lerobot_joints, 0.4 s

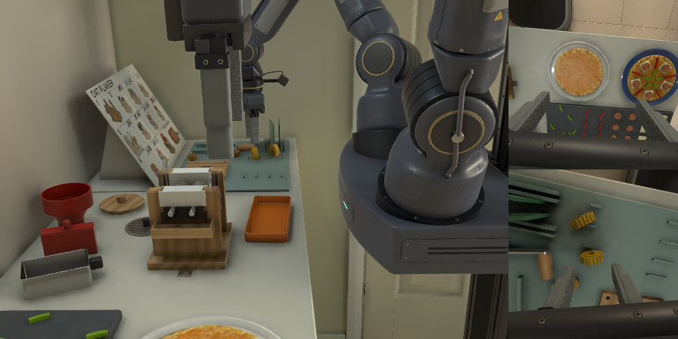R joints 33 26 0 110 -29 36 -26, 366 -414 914, 0 0 -100, -27 96 0, 46. L joints -4 -1 -30 90 -18 82 -25, 338 450 1180, 0 0 -100, 0 100 0, 110. Torso joints 578. Base. Camera 288 909 1304, 5 -94 -34, -100 -4 -4
{"right_j1.pos": 32.9, "right_j2.pos": 25.6, "right_j3.pos": 0.1, "right_j4.pos": 110.3, "right_j5.pos": -29.2, "right_j6.pos": 36.5, "right_j7.pos": -25.7, "right_grip.pos": 42, "left_j1.pos": -3.7, "left_j2.pos": -0.6, "left_j3.pos": -30.1, "left_j4.pos": 89.5, "left_j5.pos": -18.4, "left_j6.pos": 82.1, "left_j7.pos": -25.3, "left_grip.pos": 100, "t1.pos": 578.3, "forward.pos": 0.0, "left.pos": 0.0, "turn_left.pos": 0.0}

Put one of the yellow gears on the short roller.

{"right_j1.pos": 34.4, "right_j2.pos": 30.3, "right_j3.pos": 0.1, "right_j4.pos": 109.9, "right_j5.pos": -32.1, "right_j6.pos": 32.4, "right_j7.pos": -24.0, "right_grip.pos": 42, "left_j1.pos": -3.7, "left_j2.pos": -0.6, "left_j3.pos": -30.1, "left_j4.pos": 89.6, "left_j5.pos": -18.4, "left_j6.pos": 82.1, "left_j7.pos": -25.3, "left_grip.pos": 100, "t1.pos": 578.4, "forward.pos": 0.0, "left.pos": -0.1, "turn_left.pos": 0.0}
